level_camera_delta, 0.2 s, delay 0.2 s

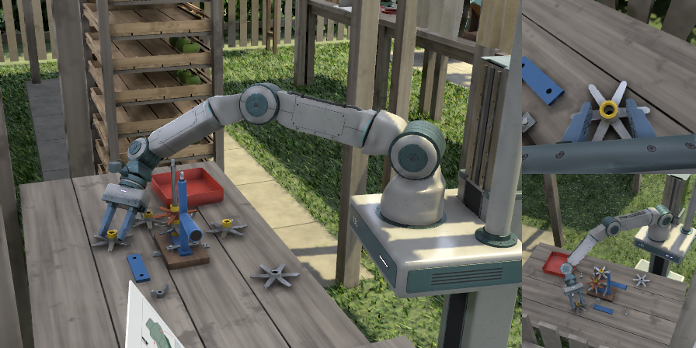R -364 761 1466, -30 71 -64, -91 0 42, 46. Camera 791, 0 38 93, 100 -1 0

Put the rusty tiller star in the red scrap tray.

R506466503500498500500
